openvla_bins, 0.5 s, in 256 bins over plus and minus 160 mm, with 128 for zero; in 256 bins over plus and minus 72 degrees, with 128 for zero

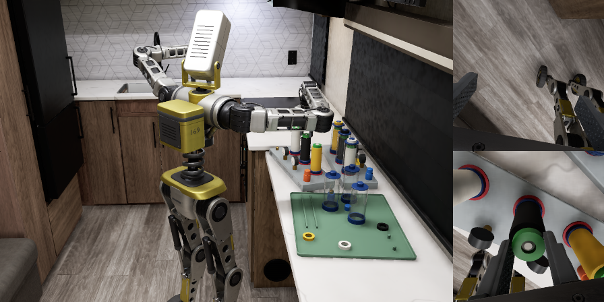R 359 -78 1974, 1 92 38, 81 21 -54, 34. L -128 -306 2243, 1 92 38, 68 27 -69, 110. Base. Camera 862, -1 -93 -38

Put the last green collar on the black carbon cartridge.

128 132 130 128 129 128 56 128 128 128 128 128 128 255 128 128 128
